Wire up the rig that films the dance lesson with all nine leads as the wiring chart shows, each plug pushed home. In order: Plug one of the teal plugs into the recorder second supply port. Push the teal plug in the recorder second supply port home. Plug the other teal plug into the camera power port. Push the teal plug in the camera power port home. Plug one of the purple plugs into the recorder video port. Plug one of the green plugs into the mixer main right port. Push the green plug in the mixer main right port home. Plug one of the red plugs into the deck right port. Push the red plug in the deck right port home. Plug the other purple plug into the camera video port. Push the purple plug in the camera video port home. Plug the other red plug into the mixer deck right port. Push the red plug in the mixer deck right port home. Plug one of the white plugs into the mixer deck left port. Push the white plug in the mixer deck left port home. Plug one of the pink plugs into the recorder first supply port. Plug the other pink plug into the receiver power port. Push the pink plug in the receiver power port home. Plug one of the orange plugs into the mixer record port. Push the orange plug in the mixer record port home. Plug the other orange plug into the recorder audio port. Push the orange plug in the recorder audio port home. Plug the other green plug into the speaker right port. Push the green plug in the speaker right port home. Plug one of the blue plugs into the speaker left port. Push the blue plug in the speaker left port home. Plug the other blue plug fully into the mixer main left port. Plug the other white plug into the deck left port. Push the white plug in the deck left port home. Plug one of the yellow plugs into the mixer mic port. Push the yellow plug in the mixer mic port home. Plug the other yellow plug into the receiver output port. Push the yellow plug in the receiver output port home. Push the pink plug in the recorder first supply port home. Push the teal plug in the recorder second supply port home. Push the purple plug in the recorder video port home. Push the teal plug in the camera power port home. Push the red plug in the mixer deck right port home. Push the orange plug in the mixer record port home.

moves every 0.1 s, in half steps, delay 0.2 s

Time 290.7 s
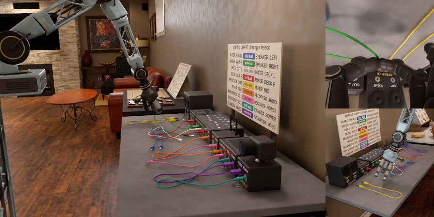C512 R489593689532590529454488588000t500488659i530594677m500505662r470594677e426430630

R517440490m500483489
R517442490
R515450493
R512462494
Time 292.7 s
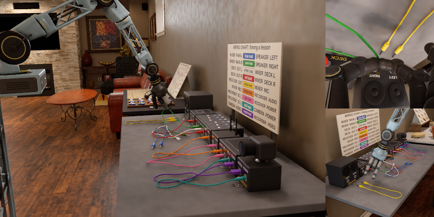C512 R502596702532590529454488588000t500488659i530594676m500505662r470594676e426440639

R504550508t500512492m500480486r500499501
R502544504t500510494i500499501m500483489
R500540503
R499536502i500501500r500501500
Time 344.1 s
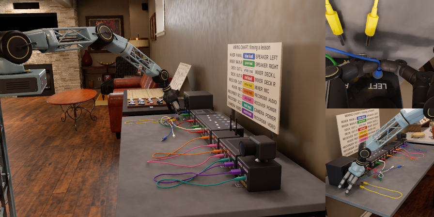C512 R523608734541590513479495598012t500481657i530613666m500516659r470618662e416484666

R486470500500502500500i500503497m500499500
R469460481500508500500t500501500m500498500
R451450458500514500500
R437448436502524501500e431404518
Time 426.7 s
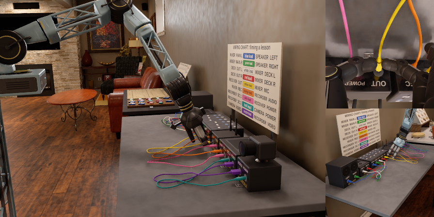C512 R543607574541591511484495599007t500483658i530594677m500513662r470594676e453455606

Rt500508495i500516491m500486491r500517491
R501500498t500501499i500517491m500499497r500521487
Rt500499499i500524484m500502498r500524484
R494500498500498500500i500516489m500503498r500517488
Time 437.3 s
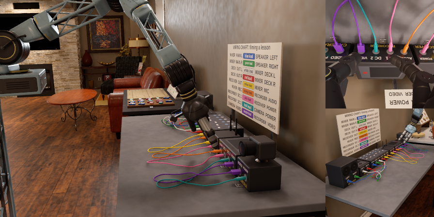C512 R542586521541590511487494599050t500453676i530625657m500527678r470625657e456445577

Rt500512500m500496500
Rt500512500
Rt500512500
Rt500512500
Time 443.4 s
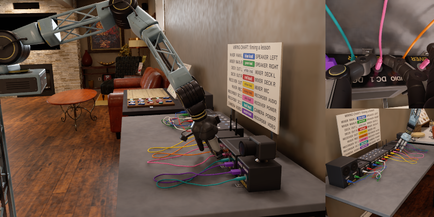C512 R550606533539590521477488597011t500482675i530599675m500516677r470605672e463462574

R487450498t500499501i500510494m500501501r500507495
R482446497t500499501i500516490r500510493
R488462499i500516490m500501501
Rt500499501i500515489r500509493
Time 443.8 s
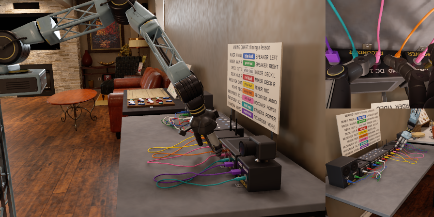C512 R548597532539590521477488597015t500480675i530604672m500518677r470609670e460454576

Ri500511491r500510492
hold
R500500497t500499500i500505496r500505496
R501500484497500500500r500505496
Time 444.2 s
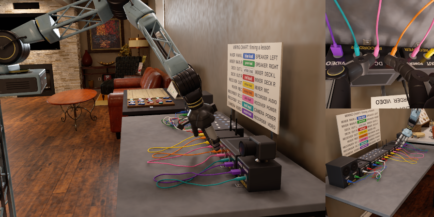C512 R547594532539590521477488597017t500479676i530621660m500519678r470619662e459453576

R506500467496500499500
R509504452496500499500
R510508448496500499500
R509520462496500499500r500502498
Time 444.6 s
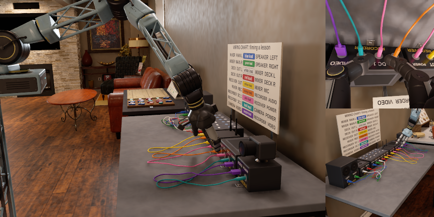C512 R548595528539590519477490597017t500478676i530625657m500519678r470623659e460455574

R509530484
R505532496
R504528498r500503497
R501524498
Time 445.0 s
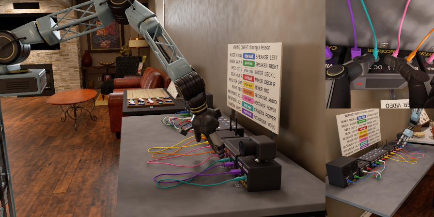C512 R550599522539591517477492597018t500478676i530625657m500519678r470623659e462461571

R502520501
R502512501
R500510500
hold
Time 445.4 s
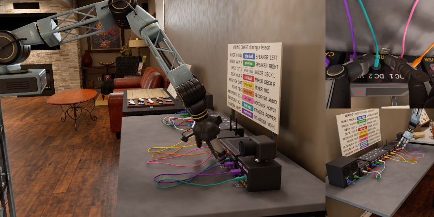C512 R551604521539591517477492597018t500478676i530625657m500519678r470623659e463464570

hold
hold
R501502498t500502500m500499500r500502498
R502504497t500505500m500496500
hold
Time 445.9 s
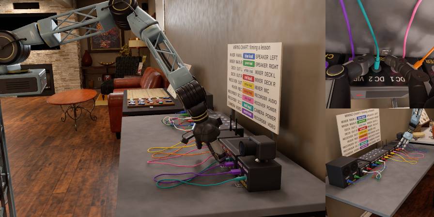C512 R551605521539590517477492597018t500478676i530625657m500519678r470623659e463464570

Rt500501500m500496500
Rt500498500m500496500
Rm500496500
Rm500496500
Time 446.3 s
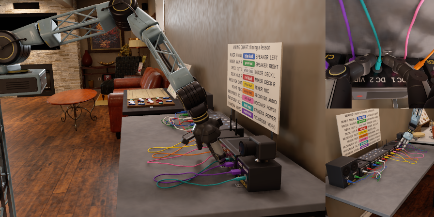C512 R551606521539590517477492597010t500480676i530625657m500514678r470622660e464465569

R502500501t500501500m500499500
R504500501t500509497i500498502m500488495r500501499
R509500501t500515495i500493506m500479490r500497503
R512500501i500492507m500480490r500493506
R515500503t500515494i500492507m500476488r500492506
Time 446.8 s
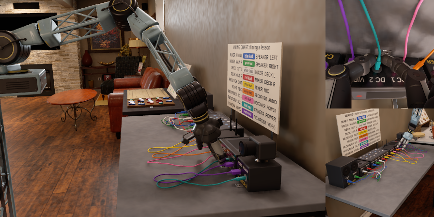C512 R551606521539591517477492597006t500482675i530623659m500512677r470620661e464465569

Rt500517492i500492506m500471484r500492506
R513500502t500520490i500492506m500467481r500493505
R513498502t500522489i500493505m500463478r500493505
R512496501t500526487i500493505m500459475r500495503
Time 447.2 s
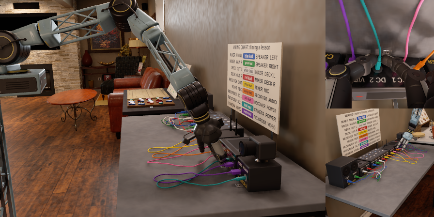C512 R552606521539591517477492597005t500484675i530613667m500512677r470611668e464466569

Rt500527486i500496503m500458473
Rr500499500
R512498504i500499500r500497501
Rr500495502
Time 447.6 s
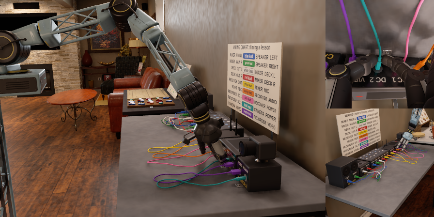C512 R552606521538591517477492597004t500484674i530608670m500512677r470606671e464466569

Rr500494503
Rr500494503
Ri500503498r500494503
R510498502t500523489i500508495m500464478r500499500
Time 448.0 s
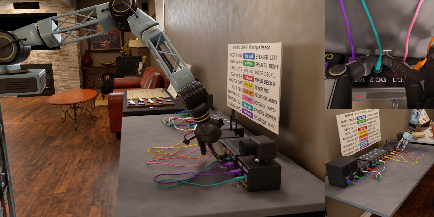C512 R552606521538591517477492597004t500484674i530603674m500512677r470600674e464466569

R509498501t500510496i500515490m500483491r500514492
R506498502t500497500m500503499r500517490
R503498502t500494502i500516487m500508501r500516490
Rt500493501m500508501r500515488
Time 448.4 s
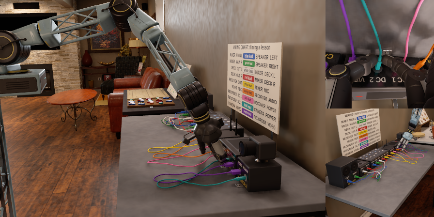C512 R552606521539591517477492597006t500483674i530613667m500513677r470608669e464466569

R502500501t500494502m500507502r500512490
Ri500505496m500502500r500509493
Rt500496501i500505496r500504498
R497488498m500499500r500502499
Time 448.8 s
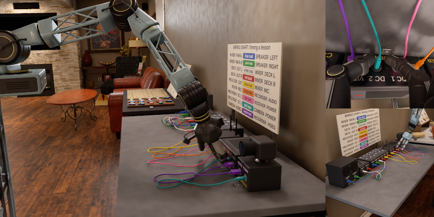C512 R552606521539591517477492597019t500479676i530621661m500521678r470623658e464466570

R493470495
R488452496t500498500i500502498
R482444497t500501500
R487456498t500502500
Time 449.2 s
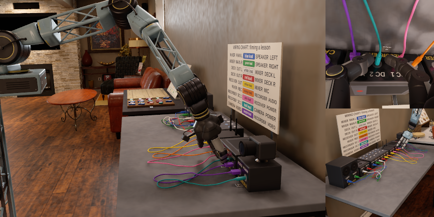C512 R551600521539590517477492597021t500476676i530623659m500520678r470625657e462461570

R493480500500500500500
R497498500t500502500
hold
Rt500500499
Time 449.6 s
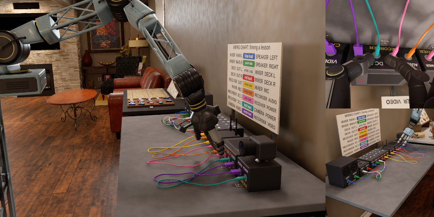C512 R549595521540590517477492597019t500477676i530623659m500520678r470625657e461456571

R502500487504500501500t500496500m500504500
R503500471509502501500
R504504452515504503500
R510506444517506504500
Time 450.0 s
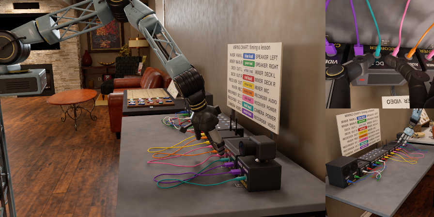C512 R549594518539590519478489597023t500476676i530623659m500522678r470625657e461457568

R511516454515504503500
R508528474509502501500
R506532492
R504530501
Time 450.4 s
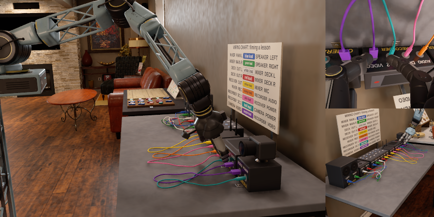C512 R551598509537589527481479596026t500474676i530623659m500524678r470625657e463465557

R503524500
R501520498
R502516501
R502512501
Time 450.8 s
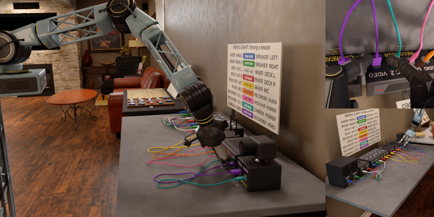C512 R552603509538589527481479596026t500474676i530623659m500524678r470625657e464469555

R500508500
hold
hold
hold
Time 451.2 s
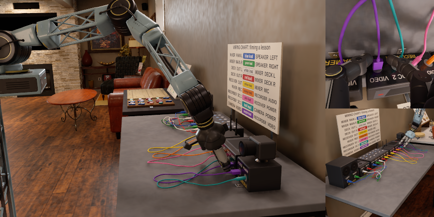C512 R552605509538589527481479596026t500474676i530623659m500524678r470625657e464470555

R500498500t500503500i500502498m500497500
R503498500t500505500m500494500
Rt500505500
Rt500500499m500494500
Rt500499500m500494500
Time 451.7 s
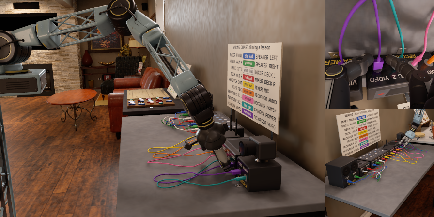C512 R552605509538589527481479596019t500477676i530622659m500520678r470625657e464471555

Rt500506498i500502498m500491497r500499501
Rt500515495i500498501m500482492r500495504
Rt500517494i500494505m500480490r500491508
R504498501t500517494i500492506m500479490
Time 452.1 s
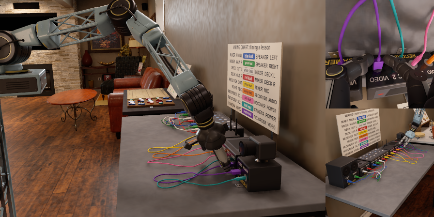C512 R552605509538589527481479596015t500478676i530620661m500516678r470624658e464471555

R509498501t500517494i500494505m500478490r500492506
R513500502t500518493i500495503m500475488r500492506
R516500501t500520491i500498501m500470485r500492506
R515500503t500523490i500498501m500466482r500492505
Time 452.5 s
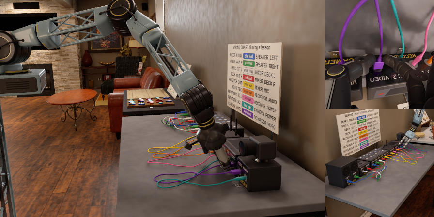C512 R553605509537589527481479596014t500480675i530610669m500517678r470613666e465471555

Rt500526488i500494503m500462479r500495503
Rt500528486i500494504m500458475r500498501
R515498503t500529485i500494503m500456474r500496502
Ri500495503
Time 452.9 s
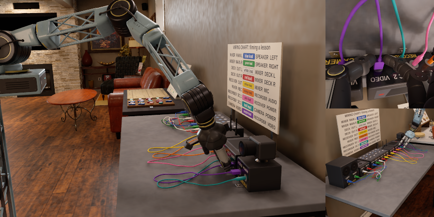C512 R553605508537589527481479596013t500480675i530605672m500517677r470606671e465472555

Ri500497501r500495503
Ri500497501r500495502
R514498505
Ri500496502
Ri500496502r500496502
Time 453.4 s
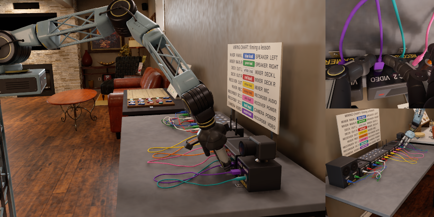C512 R553605508537589527481479596013t500481675i530597675m500517677r470598675e465472555

Rt500522490i500497501m500466482r500497501
R512498504t500508497i500501499m500487495r500499500
R509498504t500499500i500503499m500499500r500502499
R505500503m500500501
R502500504t500499500m500500499
Rm500500499
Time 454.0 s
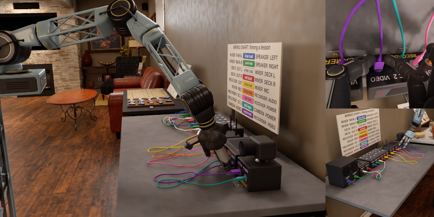C512 R553605509538589527481479596017t500478675i530599675m500519678r470598675e465471555

Rt500498499m500502499
Rt500497500m500503500
Rt500497499m500503500
hold
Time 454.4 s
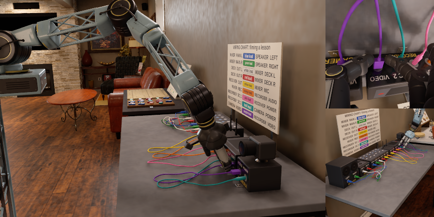C512 R553605509538589527481479596021t500476675i530599675m500520678r470599674e465471555

hold
Rt500500501i500504497m500501500r500505498
R498496499i500514492m500501500r500515492
R496482499i500520487m500501500r500518489
R493464500m500501500r500517488
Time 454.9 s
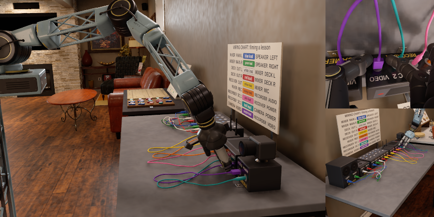C512 R553605509538589527481479596025t500474675i530600674m500523678r470602673e465471555

R487448498i500510492r500511491
R485446497i500508493r500509492
R490464498r500505496
Rr500505496
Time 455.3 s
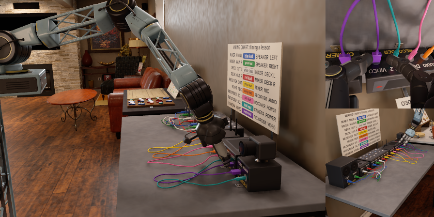C512 R551597509538589526481480596026t500474676i530619662m500524678r470620661e463463557

Ri500502498
R500500500t500499500r500502498
hold
Rr500502498
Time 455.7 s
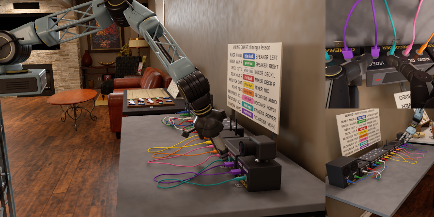C512 R550594508538589527481479596026t500474676i530624657m500524678r470623658e462462557

R501500491t500503500m500497500r500502498
R503500475500498500500t500503499m500496499r500502498
R505500455498498499500t500512496i500496504m500482494r500499501
R509500438496498499500t500502500i500501500m500499500r500502498
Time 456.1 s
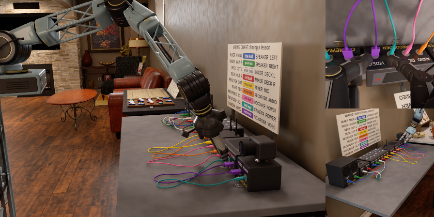C512 R550594507538589527481480596025t500475676i530624657m500523678r470622659e463463556

R509500431496498499500t500503499i500500501m500496499
R511502429t500510497i500496503m500487495r500499500
R511502429497498498500t500498501i500500499m500502501r500503497
R509502431t500504499i500498502m500494498r500502499
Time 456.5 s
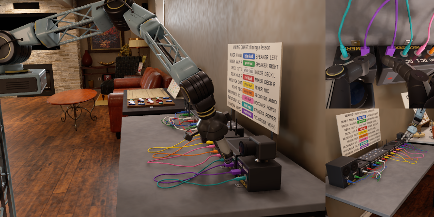C512 R552594494537589525479482596012t500480674i530624658m500515676r470621660e463468547

R510508444497498498500t500494503i500504497m500512505r500508493
R509524462r500505496
R507534483
R506534495498500499500
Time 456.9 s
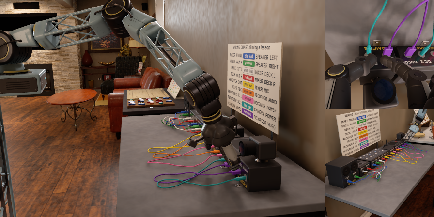C512 R554596481538589524477484596009t500482674i530624658m500514676r470623658e463476538

R504526501
R503522502
R502520501
R500514500
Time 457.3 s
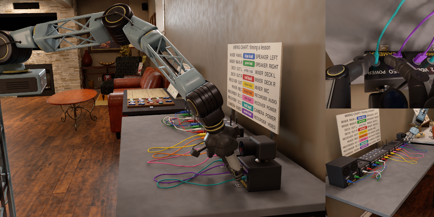C512 R556602480538590524477484596017t500479676i530625657m500519678r470624657e463481537

R500508500
hold
hold
hold
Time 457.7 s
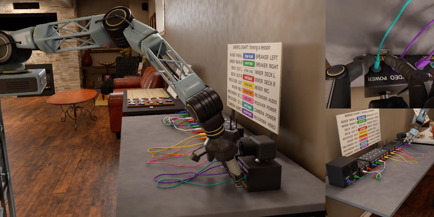C512 R556605480538589524477484596018t500478676i530625657m500519678r470624657e463482536

R501502498m500496500
R502502497m500495500
Rm500495500
Rm500495500
Rm500495500
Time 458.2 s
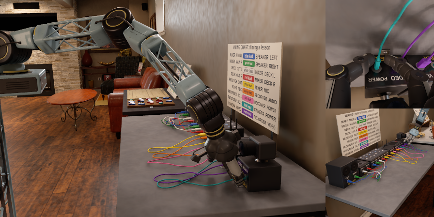C512 R556605479538589524477484596014t500478676i530625657m500516678r470624657e463483536

Rm500495500
Rm500498500
R500500500t500507497i500498501m500489495r500498502
R504502501t500518493i500495504m500475486r500495504
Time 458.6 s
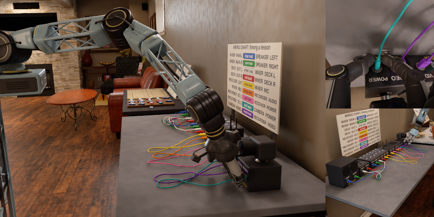C512 R556605480538589524477484596010t500478676i530625657m500512679r470624657e463483536

R509502501t500526488i500492506m500463477r500493506
R512500501t500521491i500492506m500468482r500493506
R515498503t500523489i500492506m500465478r500492506
R515498503t500525488i500492506m500461475r500492506
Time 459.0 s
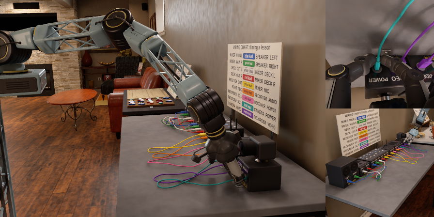C512 R557606479538590523477484596004t500482675i530619662m500510677r470619662e463484535

Rt500526487i500492505m500459473r500492506
Ri500492505r500492505
R513496502i500492505
Ri500492505r500497502
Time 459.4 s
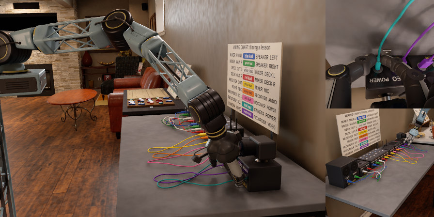C512 R557606479537590524477484596004t500482674i530609668m500510677r470611668e463485535

Ri500492504r500496502
Ri500492504r500496502
R514498505i500494503r500497501
Rt500526487i500496502r500497501
